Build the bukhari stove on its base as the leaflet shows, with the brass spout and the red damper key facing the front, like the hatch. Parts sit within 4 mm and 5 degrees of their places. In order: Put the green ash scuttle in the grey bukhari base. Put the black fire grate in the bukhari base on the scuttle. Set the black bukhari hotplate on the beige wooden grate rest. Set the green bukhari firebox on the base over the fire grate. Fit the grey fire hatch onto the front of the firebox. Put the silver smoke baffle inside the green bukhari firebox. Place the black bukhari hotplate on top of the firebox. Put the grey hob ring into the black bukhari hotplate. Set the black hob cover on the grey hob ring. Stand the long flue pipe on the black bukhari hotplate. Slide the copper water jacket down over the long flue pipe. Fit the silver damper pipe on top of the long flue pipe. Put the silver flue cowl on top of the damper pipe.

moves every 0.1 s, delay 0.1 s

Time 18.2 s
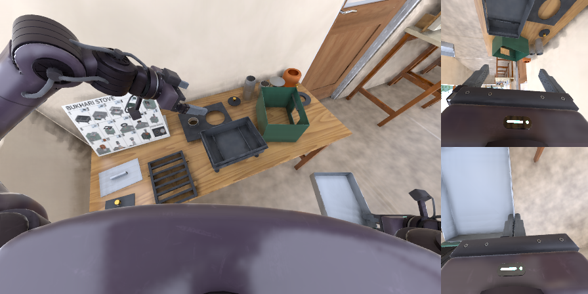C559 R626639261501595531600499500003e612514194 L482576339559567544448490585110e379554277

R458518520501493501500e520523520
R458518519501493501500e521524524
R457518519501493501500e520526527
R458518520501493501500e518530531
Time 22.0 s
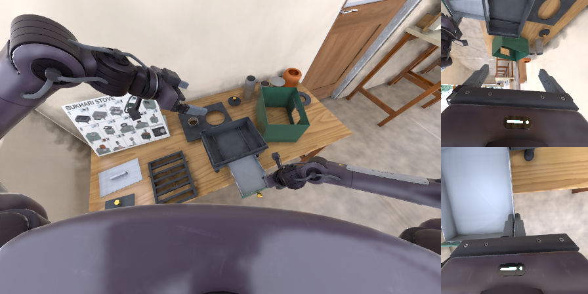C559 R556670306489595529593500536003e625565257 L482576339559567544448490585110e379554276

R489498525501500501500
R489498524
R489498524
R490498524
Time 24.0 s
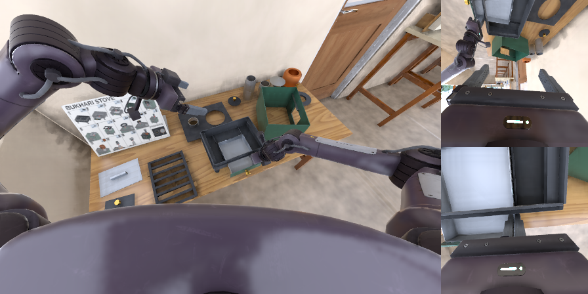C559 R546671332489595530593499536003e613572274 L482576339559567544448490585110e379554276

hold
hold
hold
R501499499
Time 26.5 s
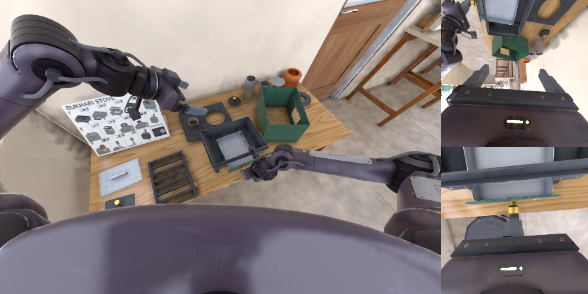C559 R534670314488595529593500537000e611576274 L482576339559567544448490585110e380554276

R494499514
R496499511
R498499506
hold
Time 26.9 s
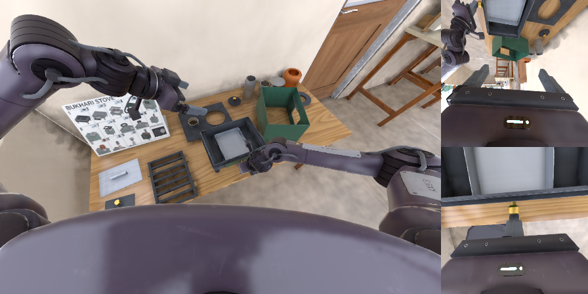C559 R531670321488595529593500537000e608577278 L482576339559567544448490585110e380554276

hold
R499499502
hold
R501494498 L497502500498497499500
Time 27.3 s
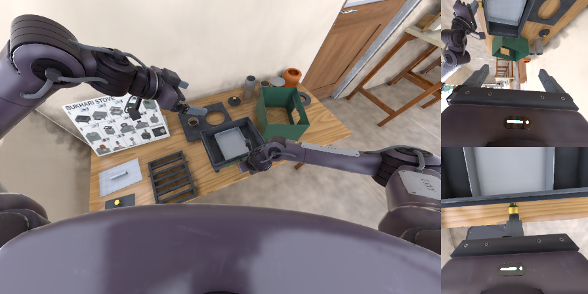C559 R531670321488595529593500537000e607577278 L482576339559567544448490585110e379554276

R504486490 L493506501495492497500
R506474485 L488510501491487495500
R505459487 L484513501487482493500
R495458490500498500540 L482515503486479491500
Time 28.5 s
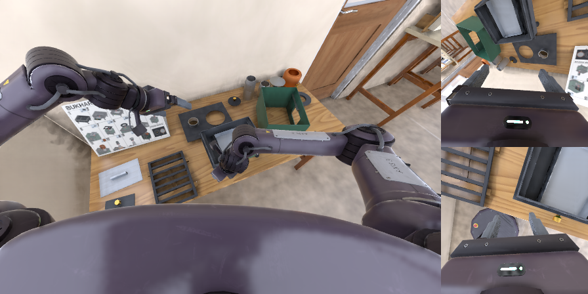C559 R498650306479596520569500573068e589575294 L462595344546577545412547509110e375555266

R449499485500482501500 L482516503487477492500
R452501486500481501500 L482516503487477492500
R455505486501481502500 L482516503488477492500
R461512488501482502500 L483516503488476492500
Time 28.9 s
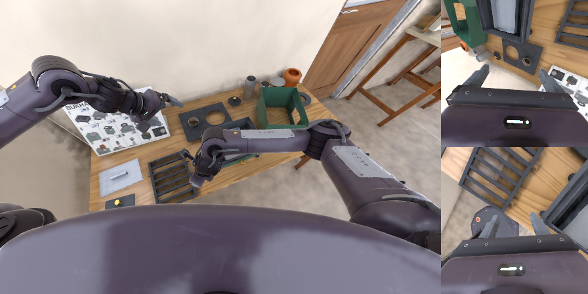C559 R475651300474596513545500589068e569577300 L453603346540580544423555469110e374555263

R470520490501482502500 L483516503489476492500
R479528492501482503500 L483516503489476492500
R487536495501482503500 L482516503490476492500
R494537497501485503500 L483515503490476492500
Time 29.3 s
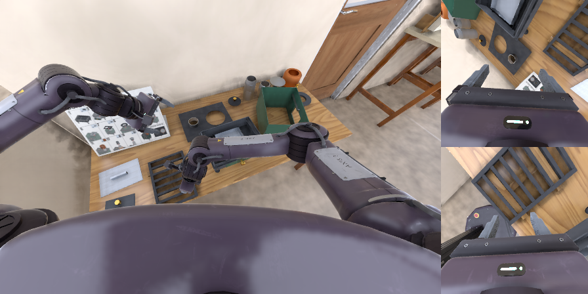C559 R463662297468595506518500598068e558580299 L445610348534584543449555434110e374555262

R499530499501489502500 L482515503490475493500
R502519499501493501500 L482515503491475493500
R502507499 L482516503492475493500
R502500499500500501500 L482516503492475493500
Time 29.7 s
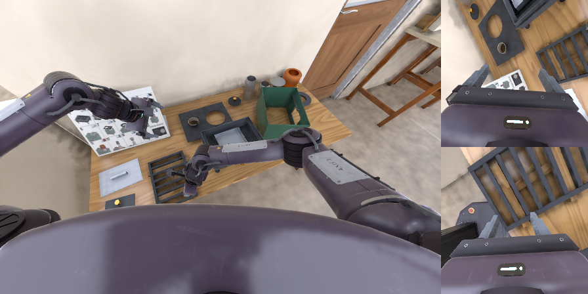C559 R461673296466594502503499600068e556583297 L437618350527586542485547413110e374556261

R501499499 L482516502492475492500
L482516503493474492500
L481515504494474493500
L482515503494474493500
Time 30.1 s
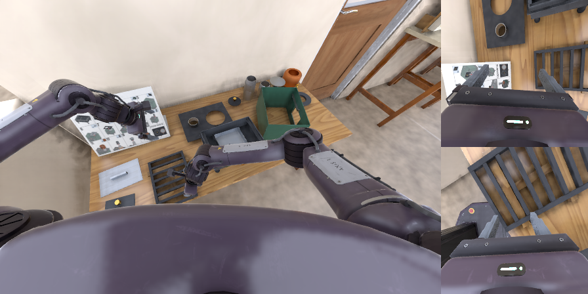C559 R461673296465594502503499600068e557583297 L428626352521589541526536410110e374558260

L482516503495474493500e501502502
L482516503495474493500
L482515503496474493500
L483515502496474493500
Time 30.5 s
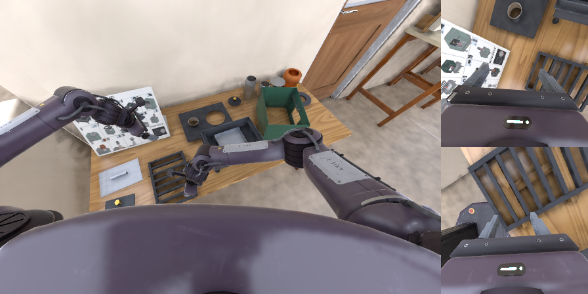C559 R461673296465594502503499600068e557583297 L420633354514590541563524426110e374559261

L482515503496474493500
L482515503496474494500
L482515503496473494500
L483514503497474493500
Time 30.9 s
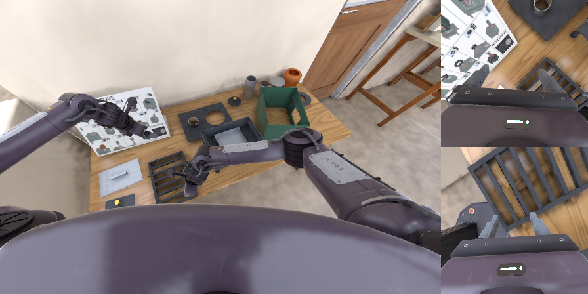C559 R461673296465594502503499600068e557583297 L411640356507592539589512457110e375562262

L483515502497475494500
L485513501497478495500
L489509501498483496500
L494505500498490497500
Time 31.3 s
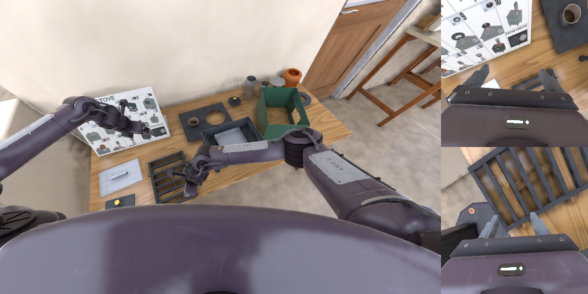C559 R461673296465594502503499600068e557583297 L404647357502593536600502491110e377565263

hold
hold
hold
hold
hold
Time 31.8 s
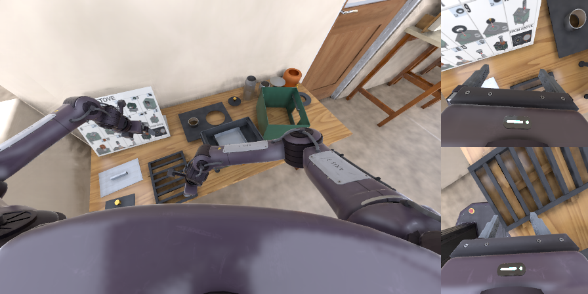C559 R462673296465594502503499600068e557583297 L403648357502594535600499497110e377566264

hold
L501498498
R502499499
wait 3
B502499504
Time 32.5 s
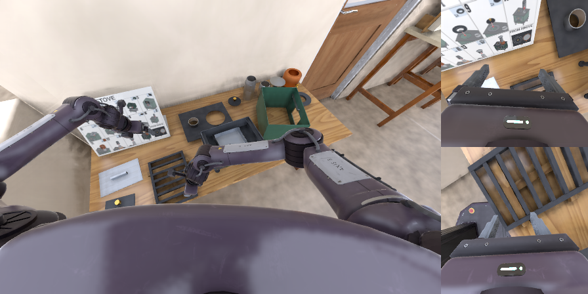C559 R462673296465594502503499600068e557583297 L403648357501594535600500497110e377566264

B510497515
B520494530
B530491545
B537489557
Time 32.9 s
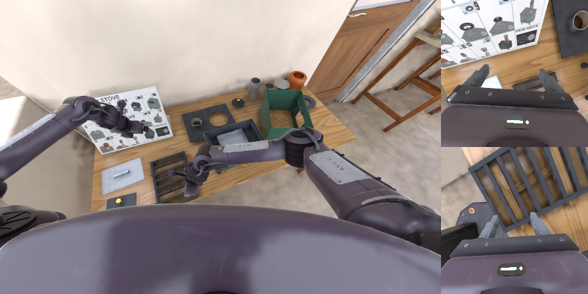C559 R462673297465594502503499600068e557583299 L403647358501594535600500497110e378566266

B542488564
R500499499 B545487567
L500498498 B544487567
B540489563
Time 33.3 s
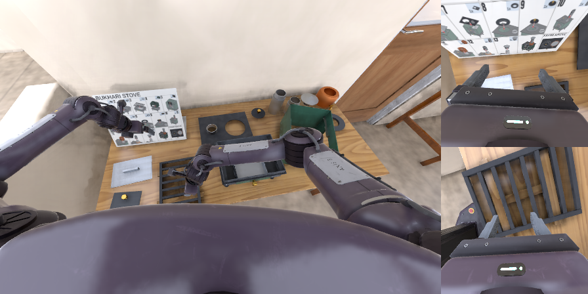C559 R462673297465594502503499600068e557583298 L403648357501594535600500497110e377566264

B535490554
L500498497 B527492542
B517495527
B508498512
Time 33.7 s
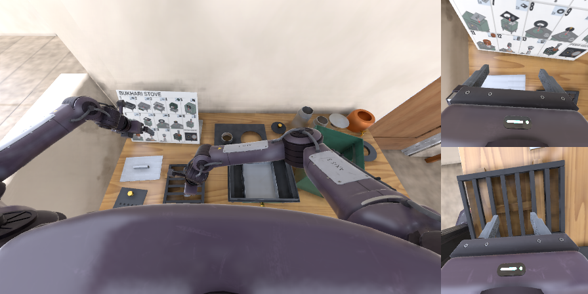C560 R461673296465594502503499600068e557583296 L403648356502594535600499497110e377566263

hold
hold
hold
hold
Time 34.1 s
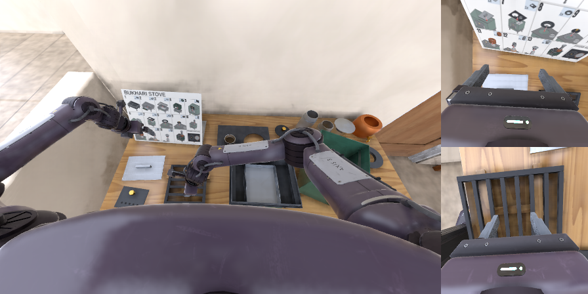C559 R462673296465594502503499600068e557583298 L403647357502594535600499497110e377566264

hold
hold
hold
hold
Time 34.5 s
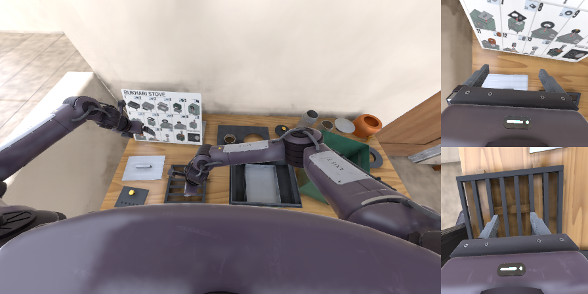C559 R462673296465594502503499600068e557583297 L403648357502594535600499497110e377566264

R497509496
R494519494
R492523494499499500500
R492522497
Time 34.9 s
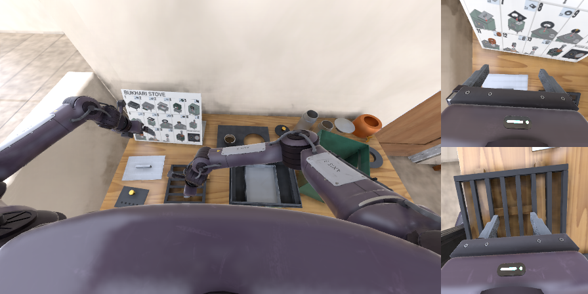C559 R460677295466594502503499600068e555585296 L403648357501594535600500497110e377566264

R493520498500500500500
R495516499
R498508499
hold
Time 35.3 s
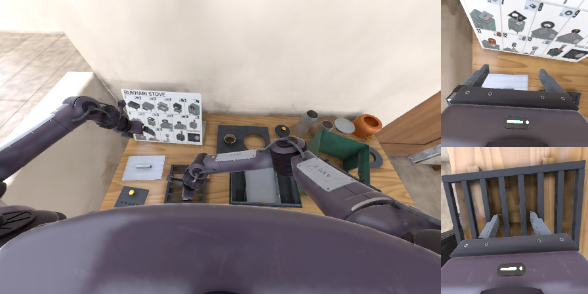C559 R457687295466594501503500600068e549589293 L403648357501594535600500497110e377566264

hold
R500499499500500500470
L501499499
hold
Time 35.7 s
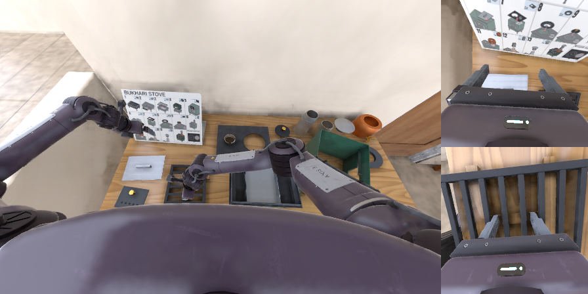C559 R457687295466594501503500600068e549589293 L403648357501594535600500497110e377566264

hold
hold
hold
R501498499
R501490499
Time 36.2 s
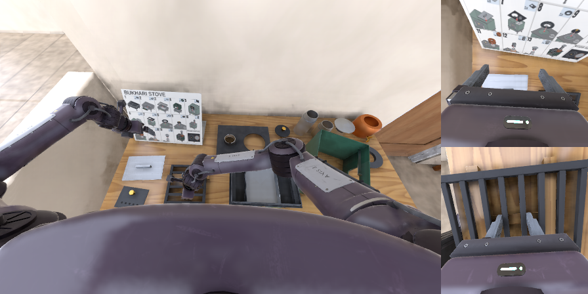C559 R457687295466594501503500600050e549589293 L403648357502594535600500497110e377566264

R501481499
R499474500
R500472499
R500480499
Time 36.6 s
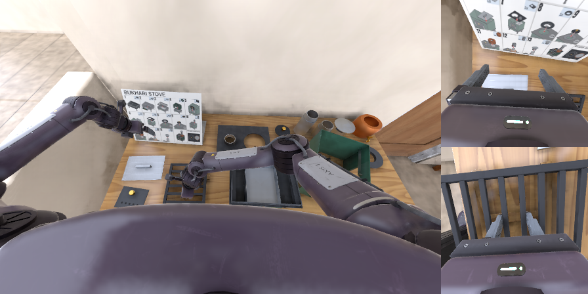C559 R457681294467594501503500600050e550587294 L403648357502594535600499497110e378566263

hold
hold
hold
hold
